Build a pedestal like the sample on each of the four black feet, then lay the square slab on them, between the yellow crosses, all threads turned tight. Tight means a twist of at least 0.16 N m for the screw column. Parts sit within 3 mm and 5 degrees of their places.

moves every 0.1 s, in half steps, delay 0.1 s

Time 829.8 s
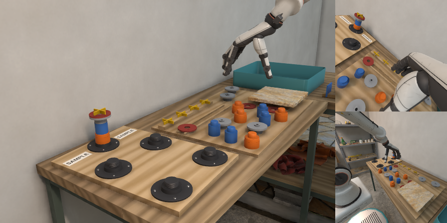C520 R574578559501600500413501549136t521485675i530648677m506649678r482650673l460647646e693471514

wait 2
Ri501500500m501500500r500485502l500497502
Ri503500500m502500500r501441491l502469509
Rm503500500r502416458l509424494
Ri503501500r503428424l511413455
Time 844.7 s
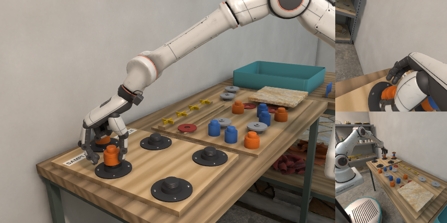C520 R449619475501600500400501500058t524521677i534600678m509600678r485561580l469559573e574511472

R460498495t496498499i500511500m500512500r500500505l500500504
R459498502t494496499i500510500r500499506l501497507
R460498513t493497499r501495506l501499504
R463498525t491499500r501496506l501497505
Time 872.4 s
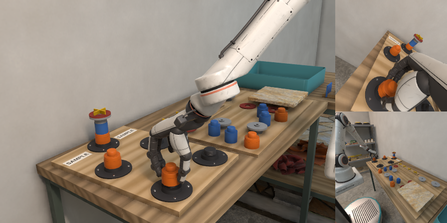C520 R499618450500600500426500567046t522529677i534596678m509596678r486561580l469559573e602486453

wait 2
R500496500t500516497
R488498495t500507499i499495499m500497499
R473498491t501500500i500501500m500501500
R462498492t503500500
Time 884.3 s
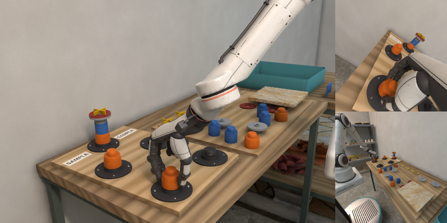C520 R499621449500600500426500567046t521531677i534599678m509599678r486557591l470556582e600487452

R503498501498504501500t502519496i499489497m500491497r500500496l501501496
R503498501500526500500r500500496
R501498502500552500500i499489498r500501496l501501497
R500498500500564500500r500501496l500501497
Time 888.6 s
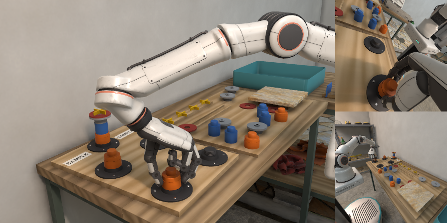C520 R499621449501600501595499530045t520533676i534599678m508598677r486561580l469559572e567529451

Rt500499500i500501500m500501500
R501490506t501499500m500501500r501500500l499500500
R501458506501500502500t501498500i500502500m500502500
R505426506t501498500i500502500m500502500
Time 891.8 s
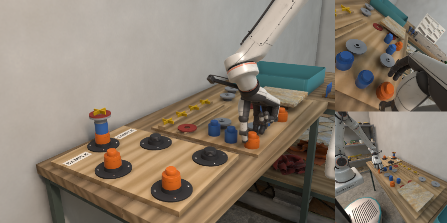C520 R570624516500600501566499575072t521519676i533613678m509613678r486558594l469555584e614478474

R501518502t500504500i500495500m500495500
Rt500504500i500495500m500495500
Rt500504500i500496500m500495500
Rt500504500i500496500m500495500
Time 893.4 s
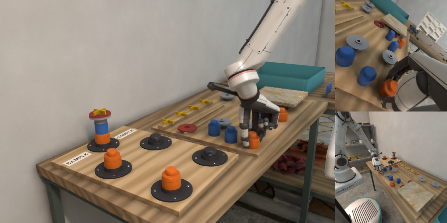C520 R570626516500600501566499575046t522531677i533598678m509599678r486558591l470556581e612479474

Rt501515497i499492498m499491497r500500496l501501497
Rr500500496l501501497
Rr500501496l500501497
hold
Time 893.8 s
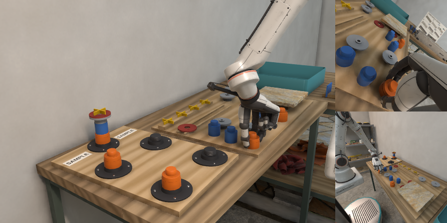C520 R570627516500600501566499575045t522531677i533598678m508598678r486558586l470557577e612479474

Rr500501496l500501497
R503494501
R503474501t500516497m500492498r500501496l500501497
R498452501500498500500
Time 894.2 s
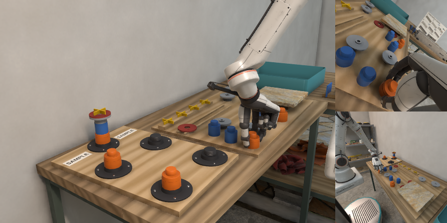C520 R570624516500600501566499575045t522531677i533597678m508598678r486559582l469558574e614478474

R485434501500492500500
R466428503500486500500r499502498l500501499
R439438508499476498500
R414456511499468498500
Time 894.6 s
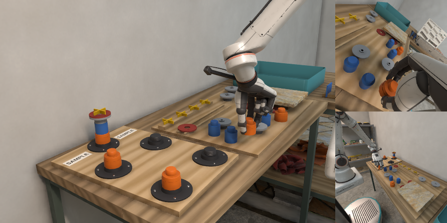C520 R563610516500600501557500582045t521531677i533597678m509599678r486561580l469560572e622475472

R402474513500464500500
R399484512501464502500
R399490512501462502500
R397494513501462502500
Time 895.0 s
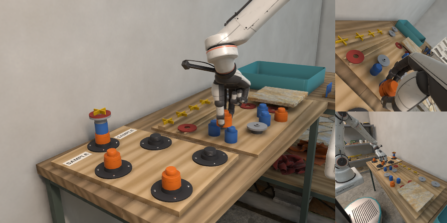C520 R541606519501600500533499594045t521531677i533597678m509599678r485561579l469560572e614478472

R397496513501462502500
R399496512501462502500
R397494513502462504500
R396494516500462504500
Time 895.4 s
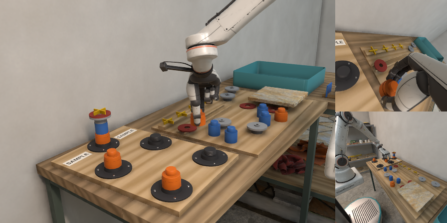C520 R517605522502600501505499600045t521531677i533597677m509599678r485561579l469560572e604483474

R400498514500464504500
R400504514500464504500i500495499m500491497
R405514511500464504500
R414526511500466504500
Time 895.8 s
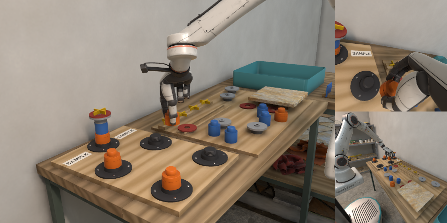C520 R496607525502600500478500597045t521531677i534596677m509599678r485561579l469560572e595490477

R440536510502478504500
R468538507
R490524503500498504500
hold
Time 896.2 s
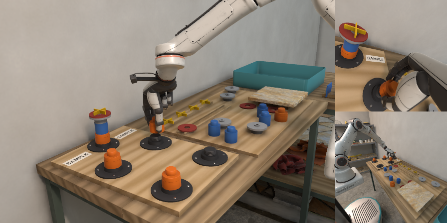C520 R486614526501600501468500595045t521531677i534596677m509599678r485561579l469560572e588496479

R503498501
hold
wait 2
R502500499
R499502498
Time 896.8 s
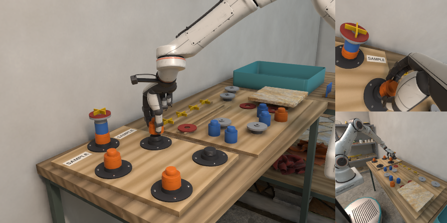C520 R486614526500600501468499595045t521531677i534596677m509599678r485561579l469560572e588496479

R496506497
R498506496
R502508499
R503508501
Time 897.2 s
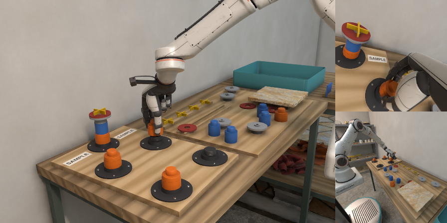C520 R485616526500600501468499595045t521531677i534596677m509599678r485561579l469560572e587497478

R503510501t502515497
R503508501
R503506501500502500500
R503504501500520500500
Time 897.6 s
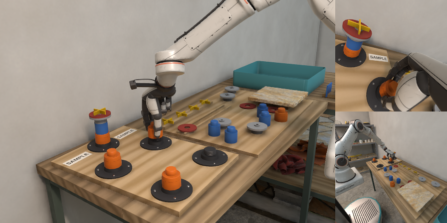C520 R485618526500600501468499595045t522531677i534596677m509599678r485561579l469560572e586498479

R503498501500500500500
hold
hold
hold
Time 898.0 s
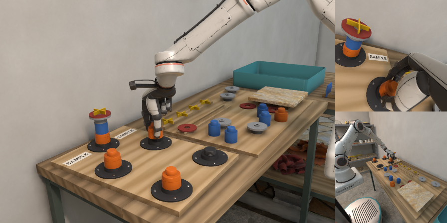C520 R485618526500600501468499595044t523531677i534596677m509598678r485561579l469560572e586498479

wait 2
R503498501500522500500
R503498501500542500500
R502498499500532500500t499515497i499495499
R502498499
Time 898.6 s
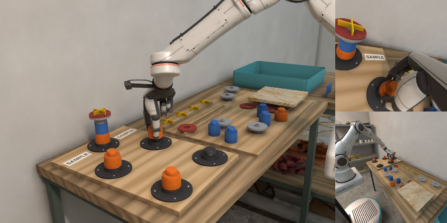C520 R485618526500600501487499599044t522532677i534596677m509599678r485561579l469560572e583501478

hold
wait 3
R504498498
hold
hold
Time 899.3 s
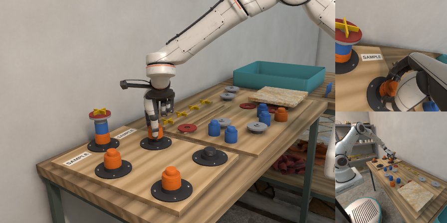C520 R485618526500600501489499599044t522532676i534597677m509599678r485561579l469560572e582502478

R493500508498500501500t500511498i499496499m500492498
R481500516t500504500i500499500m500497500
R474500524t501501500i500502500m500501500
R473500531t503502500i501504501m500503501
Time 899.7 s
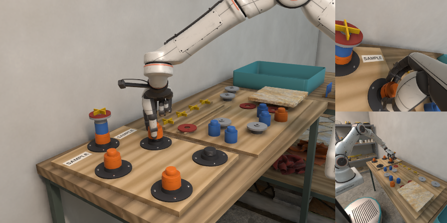C520 R482618528500600500488500599048t521527677i533595677m509597678r485561579l469560572e580505479

R481500538t501502499i500504500m500505500
R487500542t499503499i500504500m500504500
R495498545t497501499i500507500m500507500r500499502l500499502
R502498548t494496499i500512500m500511500r501496505l501496504
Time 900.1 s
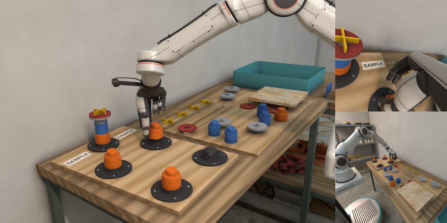C520 R478619536501600500489500599055t526525677i534601677m509603678r485560580l468560572e577509482

R512500547t494492500i500511501m500510500r500497509l501498504
R522500545t492494500r500499506l501498507
R534500537t490496500r500500504
R544500525t488495499i500501500m500501500r500500503l501499503
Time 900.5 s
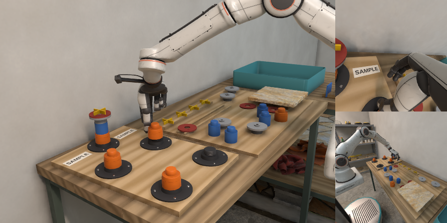C520 R480619545500600500490500599069t527522677i534612678m509613678r486558588l469556580e579508486

R547502506t488494499r500500503l501500502
R547502492t491491499r500500503l501500502
R539502479500498500500t495490500r500500503l500500502
R531500472t499491500r500500503l500500502
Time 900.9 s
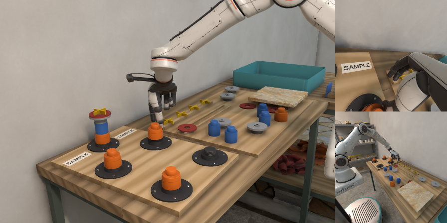C520 R490619545500600500489500599072t514519676i534613678m509613678r486557592l470556582e584502486

R521500465t502493501l500500502
R513500462t504496501
R504500462t506498501l501499501
R497498466t506501500
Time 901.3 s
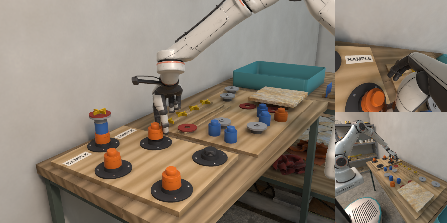C520 R492619537500600500488500599078t515513677i534613678m509613678r486557594l470556584e586499482

R489498472t507502500
R480498474t506504500
R477498480t506504500
R471498487t506505500
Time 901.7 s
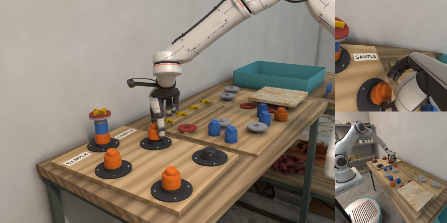C520 R488619531500600500488500599078t520514676i534613678m509613678r486557594l470555585e584501480

R470498497t505506500
R469498504t504507500
R473498513t502508500
R478498522t501508500
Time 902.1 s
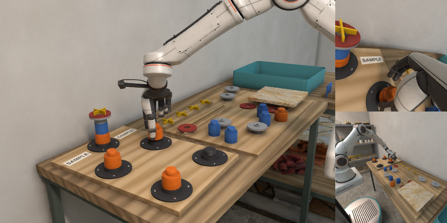C520 R481619531500600500488500599076t524515677i534613678m509613678r486557594l470555585e580506480

R481498529t500508500
R486498534t498509500
R494498538t496508500
R502498541t495507500
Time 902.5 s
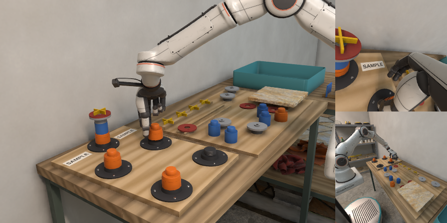C520 R477619537500600500489500599071t527521677i534613678m509613678r486557594l470555585e577510483

R511500541t494504500
R521500539t493502499
R534500532t492499499
R543500523t492496499
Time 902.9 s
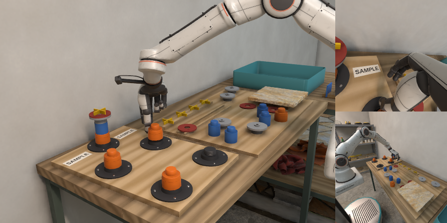C520 R481619545500600500489500599065t524527676i534613678m509613678r486557594l470555585e579509487

R546502508t493494500
R547502495t495492500
R539502481t497491500
R532500471t500490500
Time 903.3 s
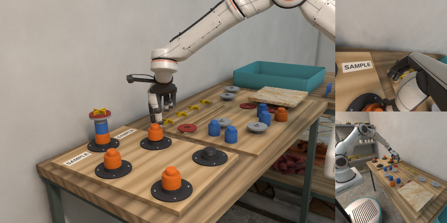C520 R489620544500600499489500599068t516524676i534613678m509613678r486557594l470555585e584502486

R521500465t502491501
R511500463t504491501
R502500463t505494501
R497500466t507496500
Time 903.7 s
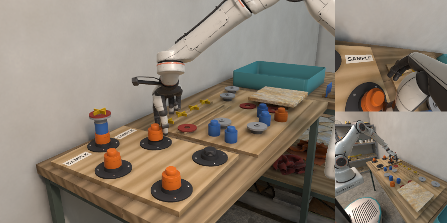C520 R492620537500600500488500599076t516516676i534613678m509613678r486557594l470555585e585499483

R488498470t507498500
R481498471t507500500
R477498462t507503500
R478498455t505504500
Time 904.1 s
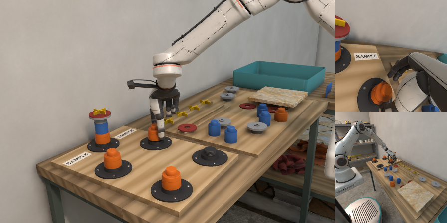C520 R488620530500600500488500599078t523514676i534613678m509613678r486557594l470555585e583501480

R489498468t500505500
Rt497504500
hold
Rt498502500
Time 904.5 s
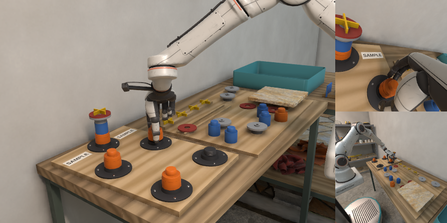C520 R486620526500600500489500599073t522519676i534613678m509613678r486557594l470555584e582502478

hold
hold
R486498522
R471498541
R468500540
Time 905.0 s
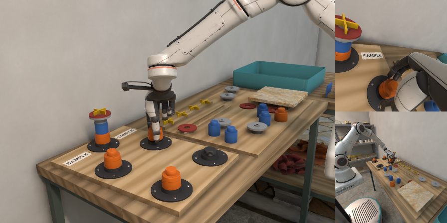C520 R484620529500600500488500599072t521519676i534613678m509613678r486557594l470555584e580505480

R476498528
R483498529t500508500
R487500533t499510500
R494500538t497511500
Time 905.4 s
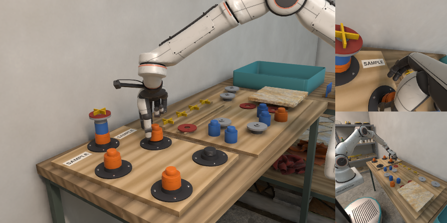C520 R478620534500600499489501599078t524513677i534613678m509613678r486557594l470555584e577510482

R504500540t495511500
R513498540
R522498536t492504499
R533500531
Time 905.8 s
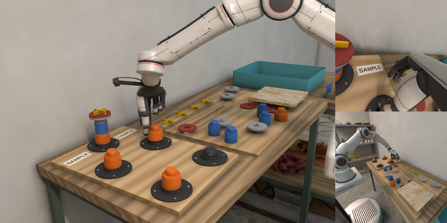C520 R478621543500600499489501599066t524525677i534613678m509613678r486557594l470555584e578510486

R541500520t494498499
R546500506t496496500
R546500493t497494500
R539500481t499493500
